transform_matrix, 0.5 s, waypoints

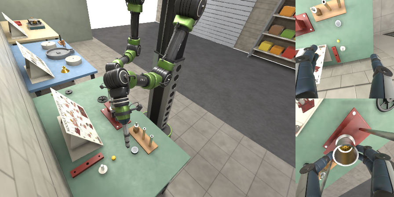R 432 3 173, 0 0 -100, -67 -74 0, 50, tips 0 -33 145, 12 34 147, -12 35 146. L 589 360 341, 1 0 -100, 34 94 0, 126, tips 0 75 145, 12 -74 147, -12 -74 147. Base. Camera 787 679 856, -55 -52 -65, -74 67 9
right matrix: 0.745 -0.667 -0.004 0.432 -0.667 -0.745 0.004 0.003 -0.005 0.000 -1.000 0.173; gripper: 0.050; thumb: 0.000 -0.033 0.145; index: 0.012 0.034 0.147; middle: -0.012 0.035 0.146
left matrix: -0.941 0.339 0.007 0.589 0.339 0.941 -0.001 0.360 -0.007 0.001 -1.000 0.341; gripper: 0.126; thumb: 0.000 0.075 0.145; index: 0.012 -0.074 0.147; middle: -0.012 -0.074 0.147
base: 0.000 0.000 0.000

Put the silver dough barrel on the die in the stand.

right matrix: 0.745 -0.667 0.002 0.433 -0.667 -0.745 -0.003 0.002 0.003 0.001 -1.000 0.161; gripper: 0.035; thumb: 0.000 -0.006 0.137; index: 0.012 0.012 0.142; middle: -0.012 0.013 0.141
left matrix: -0.941 0.339 0.007 0.589 0.339 0.941 -0.001 0.360 -0.007 0.002 -1.000 0.341
